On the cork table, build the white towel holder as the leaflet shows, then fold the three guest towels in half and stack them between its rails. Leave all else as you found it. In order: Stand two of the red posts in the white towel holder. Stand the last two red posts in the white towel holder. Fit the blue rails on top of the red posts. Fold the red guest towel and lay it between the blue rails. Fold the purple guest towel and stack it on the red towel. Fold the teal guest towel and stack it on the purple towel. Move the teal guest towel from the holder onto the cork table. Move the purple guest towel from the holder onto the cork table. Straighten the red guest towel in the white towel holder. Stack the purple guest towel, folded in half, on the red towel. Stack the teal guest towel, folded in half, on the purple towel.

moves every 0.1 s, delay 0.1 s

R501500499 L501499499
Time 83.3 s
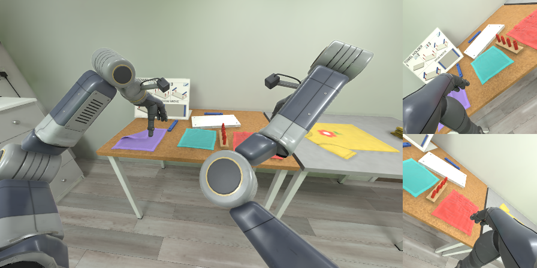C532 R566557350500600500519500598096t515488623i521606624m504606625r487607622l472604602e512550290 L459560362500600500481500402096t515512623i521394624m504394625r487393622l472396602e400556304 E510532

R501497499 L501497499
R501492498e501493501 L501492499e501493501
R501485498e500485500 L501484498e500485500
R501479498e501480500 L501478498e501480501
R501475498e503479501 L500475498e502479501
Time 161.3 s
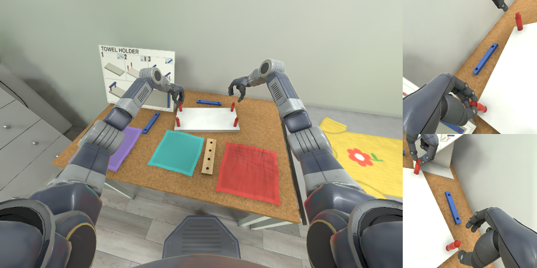C552 R546611402497600507445492583047t515516624i524577626m506577625r490540566l478539559e581585306 L468621403502600501443502418002t515464624i525443626m506451623r490459563l479461557e424582310 E500552

L500481497t500504500i500497500m500497500
R500499498 L500473488t500505500i500496500m500495500
L500472478t500512500i500489500m500484502r500500501l500500501
L500482465t500518500i499483499m500477502r500500502l500500502
L500495454t501514500m501480502e472516480
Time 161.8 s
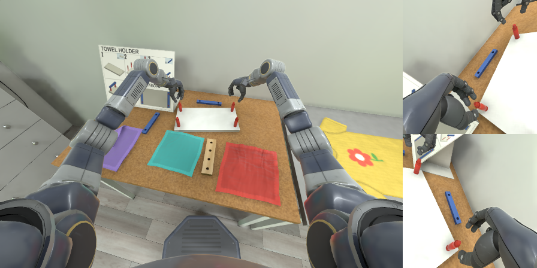C552 R546611402497600507445492583047t515516624i524577626m506577625r490540566l478539559e581585305 L468610397502600502443502418021t514473624i525434626m506439624r490459564l478461557e419581309 E500552

L499500449i499492500r500500502
L499500448l501500501
L500501451
L501501455m500499500
L501500465
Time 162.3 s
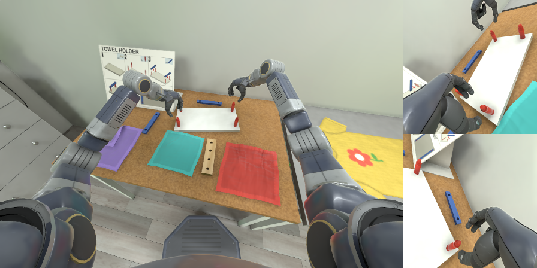C552 R546612402497600507445492583047t515516624i524577626m506577625r490540566l478539559e581585305 L468610370502600502443503418046t515484624i524423626m507423625r490459566l479461559e406592297 E500552

L500500476e493505490
L500500487
hold
hold
hold
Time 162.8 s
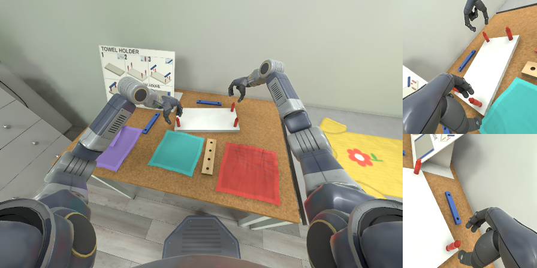C552 R546612402497600507445492583047t515516624i524577626m506577625r490540566l478539559e581585305 L468610362502600501443502418047t515484624i523423626m507423625r490459566l479461559e402595291 E500552

hold
hold
B502503498
B507512493
B515524486
B523535479
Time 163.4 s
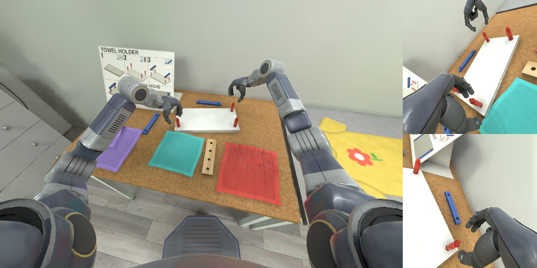C552 R546612402496600507445492583047t515516624i524577626m506577625r490540566l478539559e579585306 L467610362501600501443502418047t515484624i523423626m507423625r490459566l479461559e401595292 E500552

B528543474
B531548471
B532549470
B531546471
B527540474
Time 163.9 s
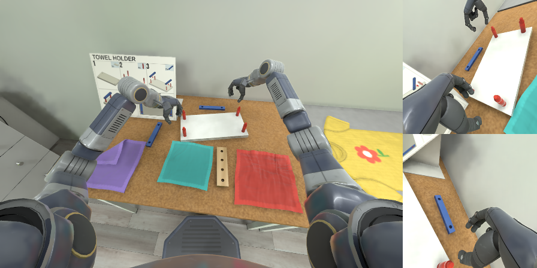C552 R546612402497600507445492583047t515516624i524577626m506577625r490540566l478539559e581585305 L468611362502600501443502418047t515484624i523423626m507423625r490459566l479461559e403595291 E500552

B521531480
B513521487
B506509494
hold
hold
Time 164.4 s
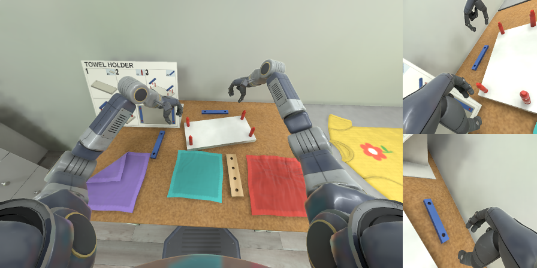C552 R547612401497600507445492583047t515516624i524577626m506577625r490540566l478539559e582585304 L469611361502600501443502418047t515484624i523423626m507423625r490459566l479461559e404595291 E500552

hold
hold
hold
hold
hold
